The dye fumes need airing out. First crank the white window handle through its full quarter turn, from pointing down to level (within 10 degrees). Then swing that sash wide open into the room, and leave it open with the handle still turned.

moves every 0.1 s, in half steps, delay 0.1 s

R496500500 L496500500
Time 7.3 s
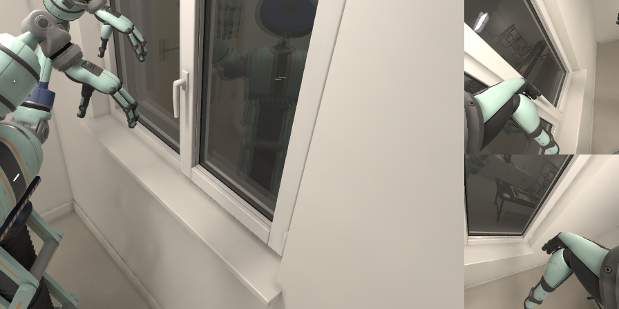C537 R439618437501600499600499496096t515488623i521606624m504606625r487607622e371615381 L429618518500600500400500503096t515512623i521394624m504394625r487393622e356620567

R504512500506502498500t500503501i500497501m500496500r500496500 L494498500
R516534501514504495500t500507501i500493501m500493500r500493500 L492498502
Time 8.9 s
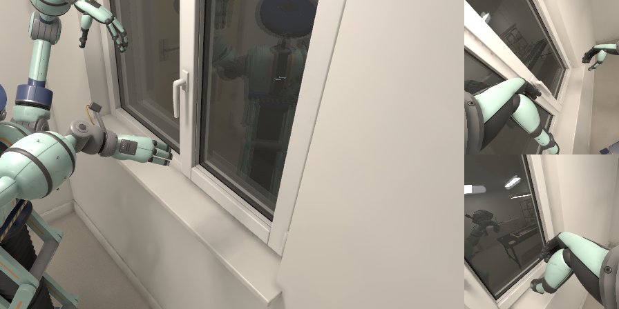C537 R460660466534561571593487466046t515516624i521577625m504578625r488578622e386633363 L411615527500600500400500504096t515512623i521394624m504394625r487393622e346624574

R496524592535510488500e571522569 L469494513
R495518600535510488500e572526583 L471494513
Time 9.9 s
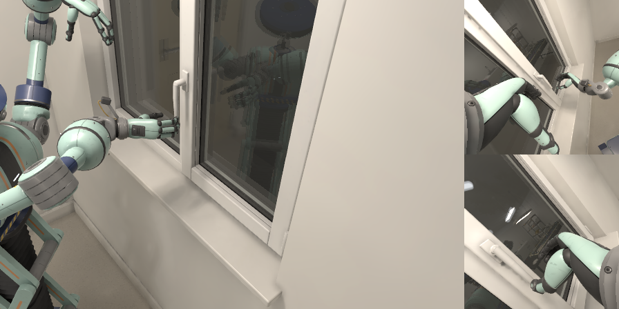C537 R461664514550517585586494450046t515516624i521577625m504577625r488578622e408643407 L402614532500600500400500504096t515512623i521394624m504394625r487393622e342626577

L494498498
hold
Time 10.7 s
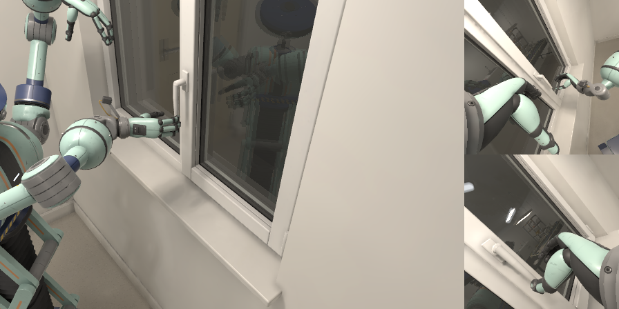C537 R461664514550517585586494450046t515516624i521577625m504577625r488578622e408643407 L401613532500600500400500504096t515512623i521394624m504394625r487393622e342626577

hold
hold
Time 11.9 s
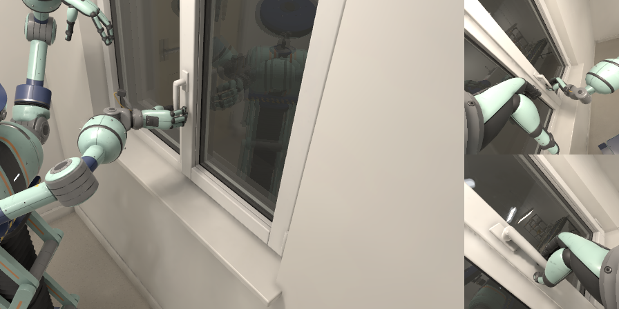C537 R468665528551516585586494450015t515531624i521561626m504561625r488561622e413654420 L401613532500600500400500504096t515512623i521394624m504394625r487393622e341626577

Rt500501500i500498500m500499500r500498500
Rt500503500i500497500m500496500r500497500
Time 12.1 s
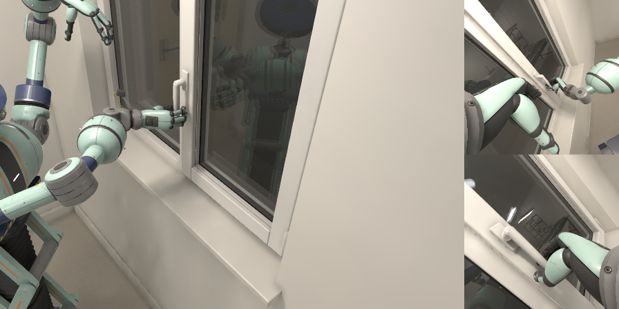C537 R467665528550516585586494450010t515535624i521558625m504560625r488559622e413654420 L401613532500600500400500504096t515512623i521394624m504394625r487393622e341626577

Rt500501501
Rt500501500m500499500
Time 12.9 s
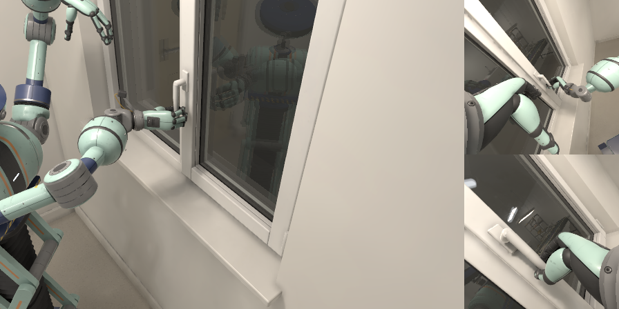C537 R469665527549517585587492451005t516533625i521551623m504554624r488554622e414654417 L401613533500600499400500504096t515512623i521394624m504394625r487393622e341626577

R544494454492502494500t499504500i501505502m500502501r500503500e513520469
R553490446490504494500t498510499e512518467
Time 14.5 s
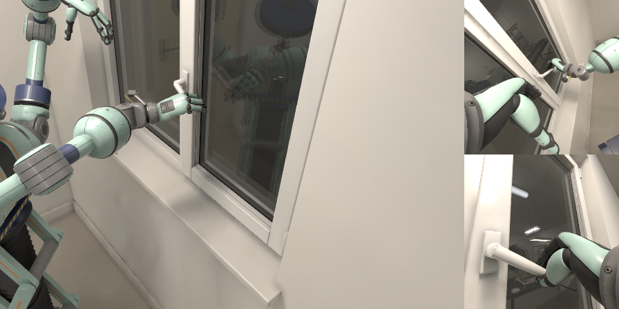C537 R485649510568545558566428478015t509526625i521556625m504556625r488557622e404637411 L401613532500600500400500504096t515512623i521394624m504394625r487393622e342626577

R509430480473508479500t511536490e496494510
R505430486475508479500t511535490e502502508
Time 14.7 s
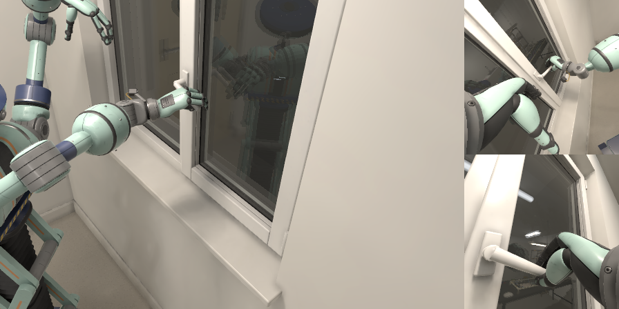C537 R486645509573545552560421485015t510526625i521556625m504556625r488557622e403635411 L401613532500600500400500504096t515512623i521394624m504394625r487393622e342626577

R502434490477506483500t511535490e508510508
R498438492481506485500t512535490e510512508
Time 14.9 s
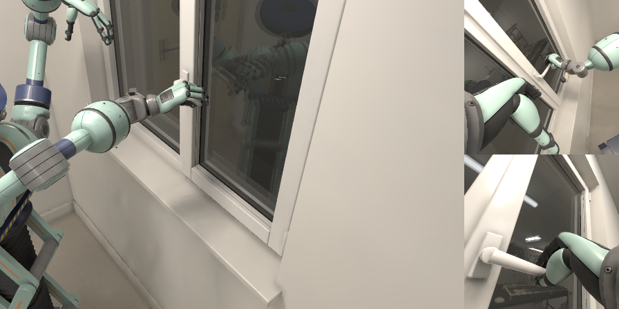C537 R486641509576545547554416492016t510526626i521556625m504556625r488557622e403635411 L401613532500600500400500504096t515512623i521394624m504394625r487393622e342626577

R496444496485506487500e510512510
R496448498490506490500t511535490e507510512
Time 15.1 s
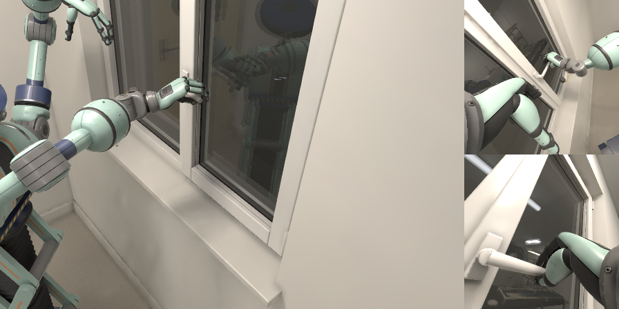C537 R486639509579544543550413496016t511525626i521556625m504556625r488557622e403636411 L402613532500600500400500504096t515512623i521394624m504394625r487393622e341626577

R494456498496504494500e506510510
hold
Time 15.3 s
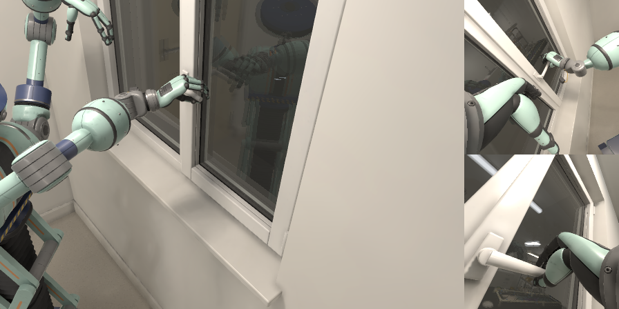C537 R486639509580543541548412498019t511523626i521556625m504556625r488557622e403636411 L402613532500600500400500504096t515512623i521394624m504394625r487393622e341626577

Rt512538489
hold
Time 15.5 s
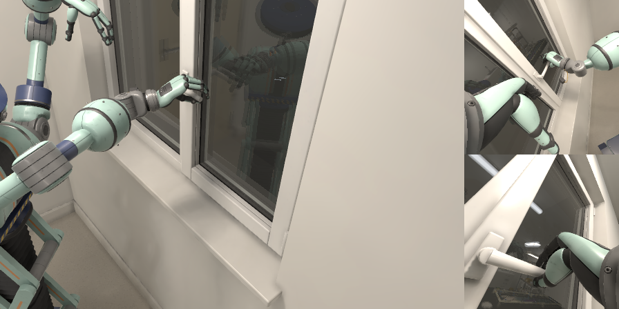C537 R486638509580543541548412498019t511523626i521556625m504556625r488557622e403636411 L402613532500600500400500504096t515512623i521394624m504394625r487393622e341626577

R496462498
R494474500e514518507
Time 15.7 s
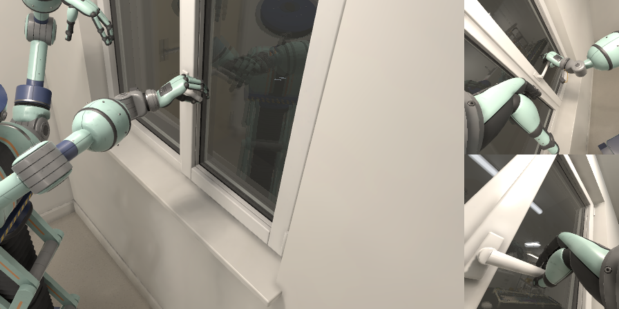C537 R486639508581543541547412498018t512523626i521556625m504556625r488557622e403636411 L402613532500600500400500504096t515512623i521394624m504394625r487393622e341626577

R492488500500502500500e518524505
R486500497498500502500t511536490
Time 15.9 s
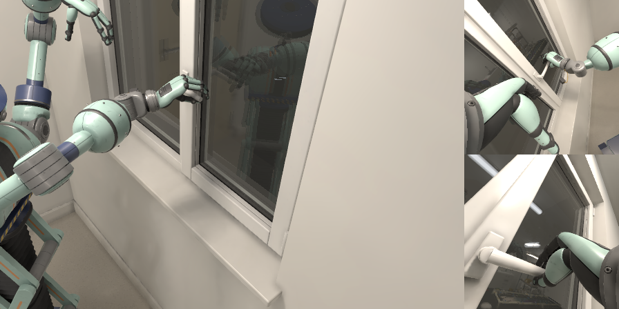C537 R486640508581542541547412498013t513529626i521556625m504556625r488557622e405638411 L401613532500600500400500504096t515512623i521394624m504394625r487393622e341626577

R480504491498498504500
R471498477494492508500
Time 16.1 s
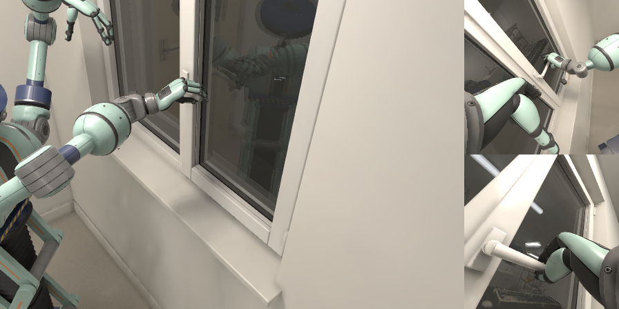C537 R485642508580544541548412500002t518540624i521556625m504557625r488557622e405638409 L402613532500600500400500504096t515512623i521394624m504394625r487393622e341626577

R458490462492486510500e501502440
R444482445489484512500t503515493e495498426
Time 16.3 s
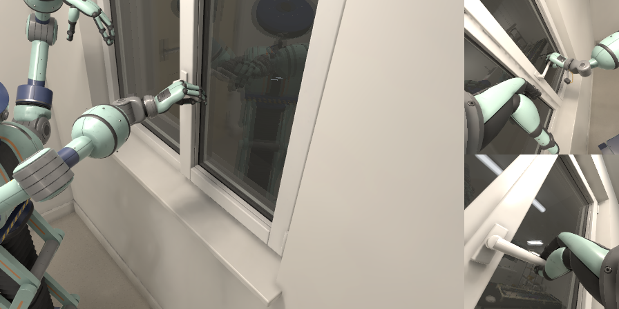C537 R482643504575549544552415507000t520545623i521557626m504559626r488557622e404637402 L402614533499600499400499504096t515512623i521394624m504394625r487393622e341626577

R439482435487482511500t502513494
R439482429488478509500t501511495
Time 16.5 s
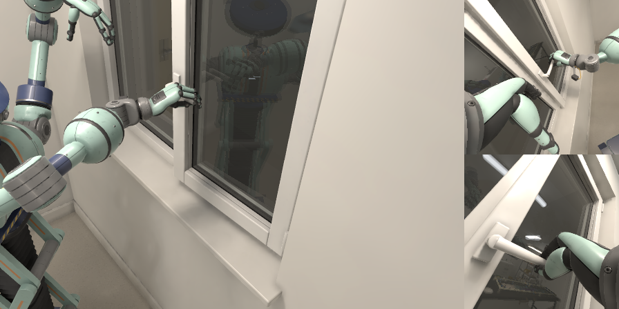C537 R478643498571553546554417513000t519544623i521557626m504559626r488557622e402636393 L402613532499600500400499504096t515512623i521394624m504394625r487393622e341626577

R441482425488474507500t500510495m500497499
R446484421488472505500t500510496
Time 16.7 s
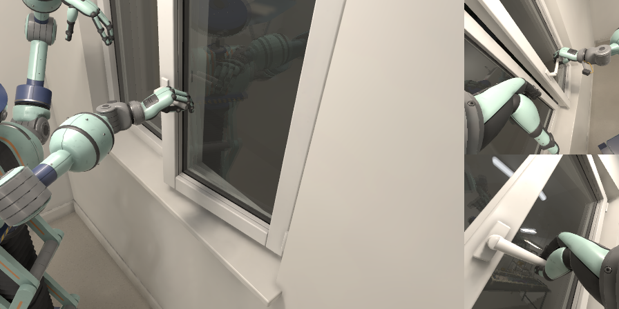C537 R473643491565557550554419523000t518542623i521557625m504558626r488557622e398635382 L402613532500600500400500504096t515512623i521394624m504394625r487393622e341626577

R448486419490472504500t500510496m500498499
R452488416494470502500t501510496m500498499r500500499e460516410
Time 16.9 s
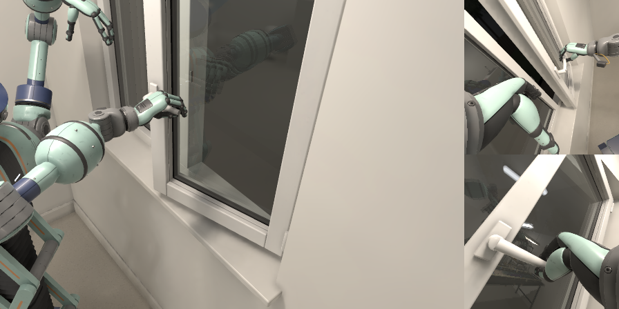C537 R468643482560560554551420531001t517541624i521557625m504557626r487557622e394636370 L402614532499600500400499504096t515512623i521394624m504394625r487393622e341626577

R454490412498470498500t501509496e460522416
R460490410502470496500t501509496r500500499
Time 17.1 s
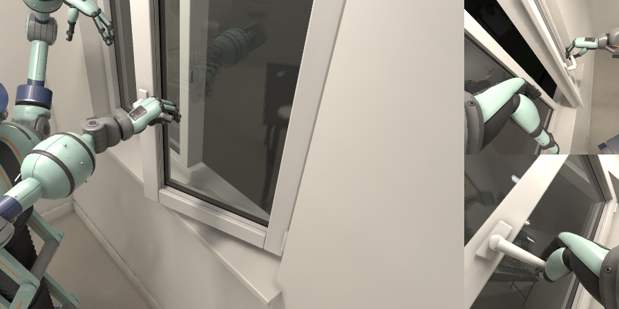C537 R464642473554559560547420538002t516540624i521557625m504557625r487558622e388639360 L402613532499600500400499504096t515512623i521394624m504394625r487393622e341626577

R464492410504470494500t501509497
R468494410504472490500t501510497
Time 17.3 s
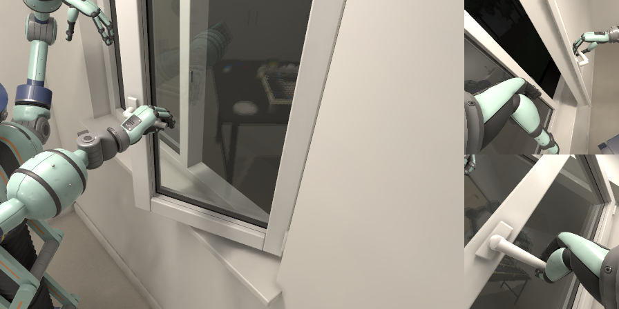C537 R461642464548557566540418541003t515539624i521557625m504556625r487559622e384643351 L402613532499600500400499504096t515512623i521394624m504394625r487393622e341626577

R474494411507474486500t501509497m500500499
R478494409509476484500r501498499
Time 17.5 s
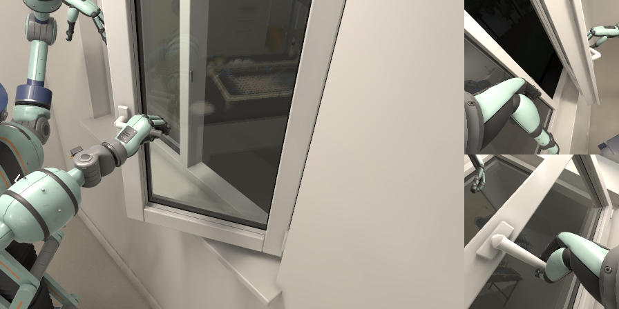C537 R460642454545553572531415543003t514538624i521557625m504556625r487559622e379649343 L402613532499600500400499504096t515512623i521394624m504394625r487393622e341626577

R484496407511478482500r501497499e488546463
R488496407515480483500
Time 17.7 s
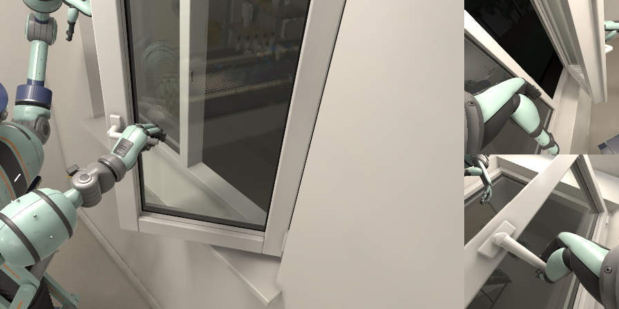C537 R459642444542547578522412541003t514538624i521557625m504556625r487560622e376654338 L402613532499600500400499504096t515512623i521394624m504394625r487393622e341626577

R492496408517480483500t503509497r501496499
R498498408519482483500r501495498
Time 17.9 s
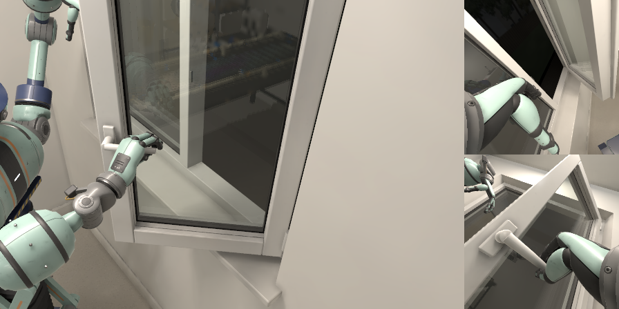C537 R459641435538539584513408537004t514538624i521557625m504557625r488560622e374660334 L402613532500600500400500504096t515512623i521394624m504394625r487393622e341626577

R504498408521484485500m500499500r500494498
R508498408523486489500
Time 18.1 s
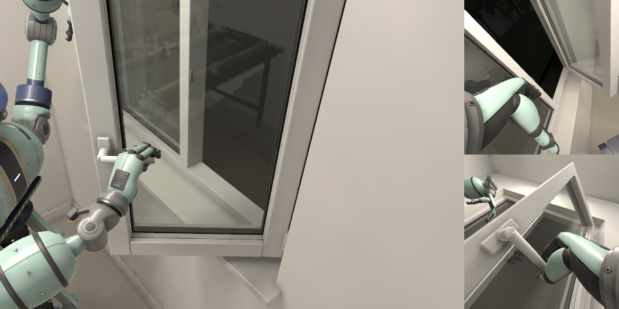C537 R460641425535530589505405530005t514537624i521557625m504557625r488560622e374666331 L402613532500600500400500504096t515512623i521394624m504394625r487393622e341626577

R512498410522488491500t503509497m500499500r500494498
R516498415524488493500r501494497
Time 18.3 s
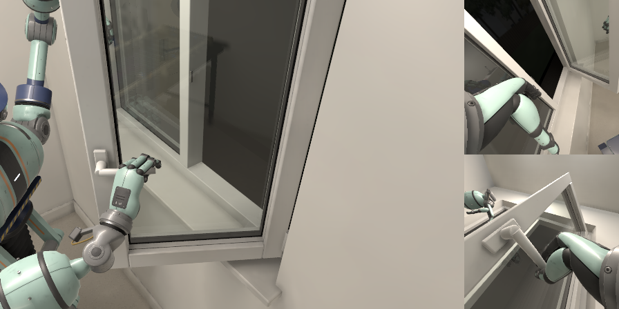C537 R462640416532521592500403522005t515537624i521557625m504557625r487559622e374670330 L402613532500600500400500504096t515512623i521394624m504394625r487393622e341626577

R520498419524490495500r501494497e543516520
R523500427520492499500t503511497r501494498
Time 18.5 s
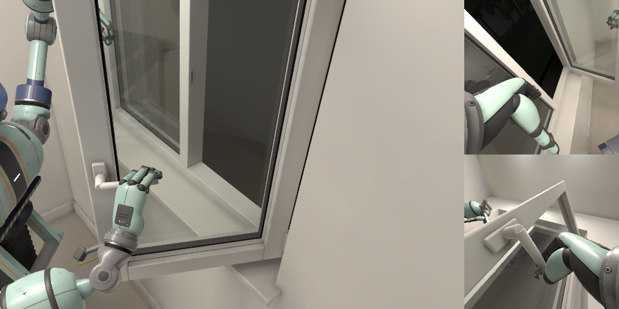C537 R465640407528512595497401513006t515536624i521557625m504557625r487557621e376672331 L402613532500600500400500504096t515512623i521394624m504394625r487393622e341626577

R523498437518492501500
R521498445518492501500t502511497
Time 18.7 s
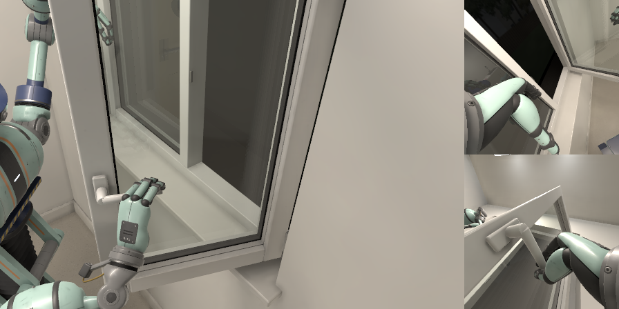C537 R468640398525504597496400505006t517536624i521557625m504557625r488556621e378673332 L402613532500600500400500504096t515512623i521394624m504394625r487393622e341626577

R520500453516494503500
R520498459514496503500t501511497
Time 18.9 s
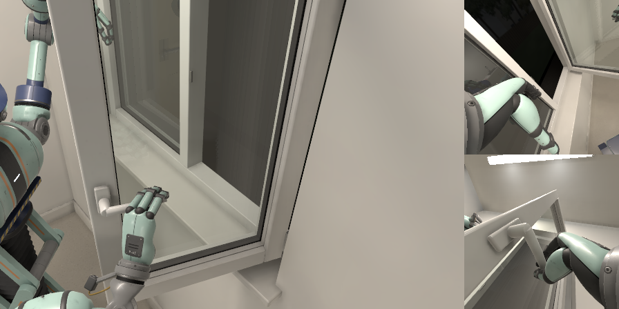C537 R470640394523499597496400500005t517536624i521557625m504557625r488556621e381675333 L402613532500600500400500504096t515512623i521394624m504394625r487393622e341626577

R518498465512496503500t500509497i500502500m500502500r501500499
R513498471508498502500t500505498i500506500m500506500r501503499
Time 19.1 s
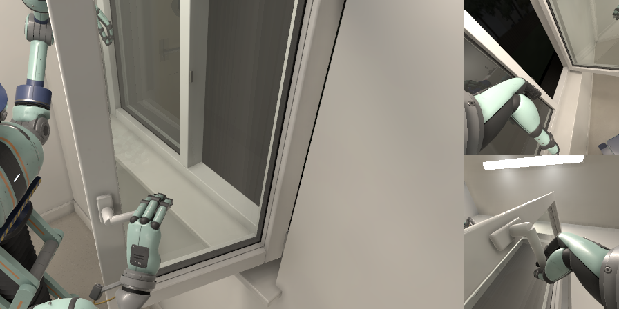C537 R473640390521495598497400495005t517537624i521557625m504557625r488555621e384676334 L401613532500600500400500504096t515512623i521394624m504394625r487393622e341626577

R509498476506498502500t499499498i500509500m500510500r501507499
R505496482506498500500t499493499i500511500m500511500r500513499
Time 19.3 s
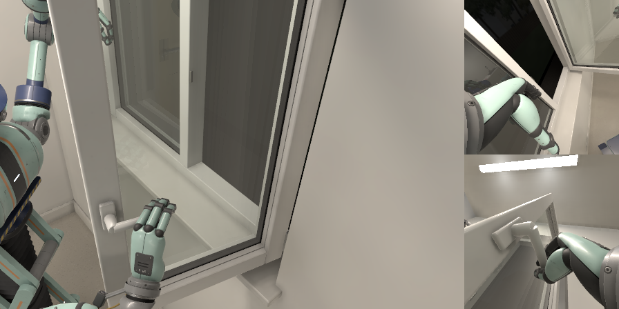C537 R475639387520492598497400492013t517536623i521563625m504564625r489560620e385676335 L401613532500600500400500504096t515512623i521394624m504394625r487393622e341626577

R503498488504498500500t499488500i500511500m500510500r499515501
R500500496t499487500i500507500
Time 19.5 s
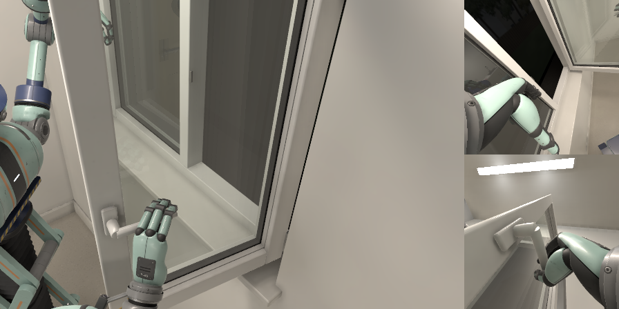C537 R475639386520491598497400491022t516531623i521569625m504569625r488568620e386677336 L401613532500600500400500504096t515512623i521394624m504394625r487393622e341626577

Rt499490501
Rr500501501
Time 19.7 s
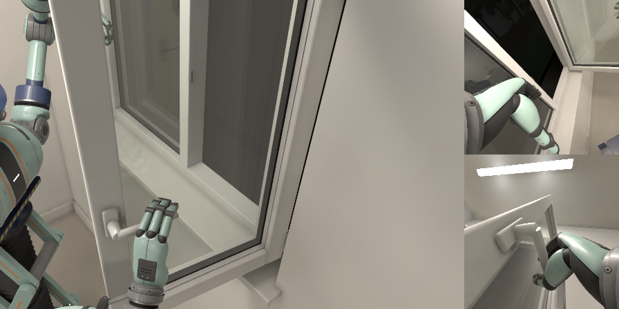C537 R475639385520491598498400491033t515524623i521572625m504572625r488573621e387677336 L401613532500600500400500504096t515512623i521394624m504394625r487393622e341626577

hold
R494500496
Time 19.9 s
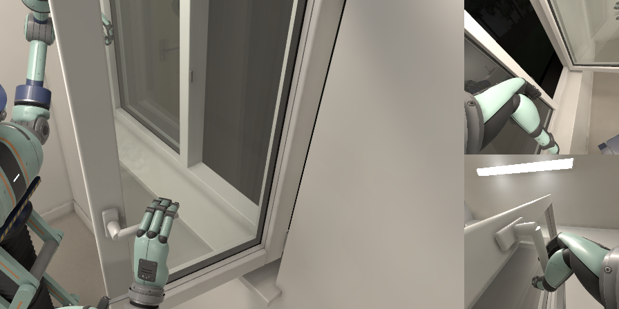C537 R475639386520491598498400491036t515521624i521572625m504572625r488573622e387677336 L401613532500600500400500504096t515512623i521394624m504394625r487393622e341626577

R489500475
R480502451t500498500i500502500m500502500r500502500
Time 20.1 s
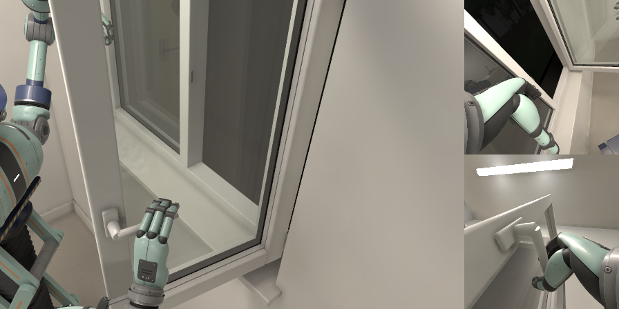C537 R475640383520491598498400491036t515521624i521572625m504572625r488573622e386677336 L401613532500600500400500504096t515512623i521394624m504394625r487393622e341626577

R469506430t500495500i500505500m500506500r500505500
R460506420t500491500i500509500m500509500r500509500
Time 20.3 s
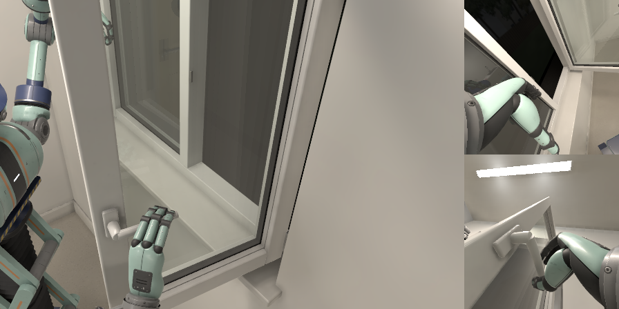C537 R473640376520491598498400491039t515520624i521574625m504574625r488575622e384678334 L401613532500600500400500504096t515512623i521394624m504394625r487393622e341626577

R450506422t500489500i500511500m500511500r500510500
R443504431502500500500t500488500i500511500m500511500r500511500
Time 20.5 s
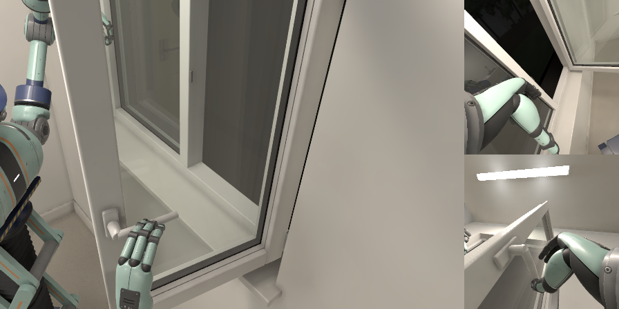C537 R468641367520491598498400491052t515514624i521580625m504581625r488581622e380679331 L401613532500600500400500504096t515512623i521394624m504394625r487393622e341626577

R442502453t500489500i500511500m500511500r500511500e484504489
R449500470t500489500i500511500m500511500r500511500e492502494
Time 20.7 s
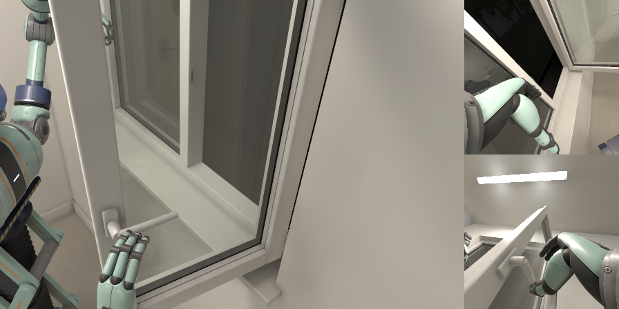C537 R461642360520490598498400491069t515505624i521589625m504589625r488590622e374680328 L401613532500600500400500504096t515512623i521394624m504394625r487393622e342626577

R469500487t500489500i500511500m500511500r500511500e508500504
R488502497t500488500i500511500m500511500r500511500
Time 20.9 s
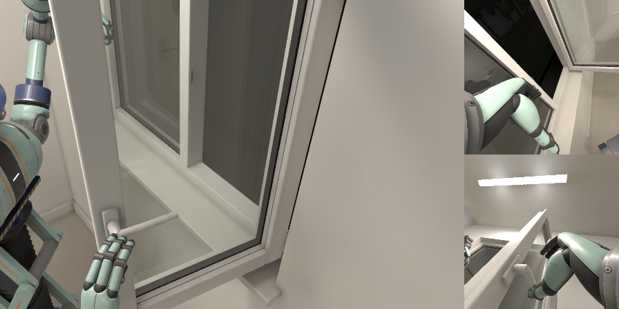C537 R459642359520490598498400491080t515500624i521595625m504595625r488595622e371680327 L401613532500600500400500504096t515512623i521394624m504394625r487393622e341626577

Rt500489499i500510499m500511500r500510500
Rt501492499i500507499m500508500r500508499
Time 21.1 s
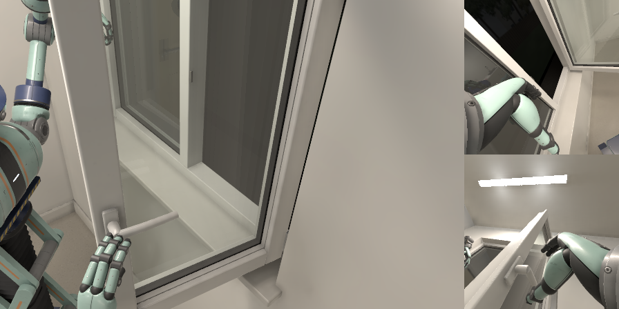C537 R459642359520490598498400491095t515492624i521602625m504602625r488602622e371680327 L401613532500600500400500504096t515512623i521394624m504394625r487393622e342626577

hold
hold
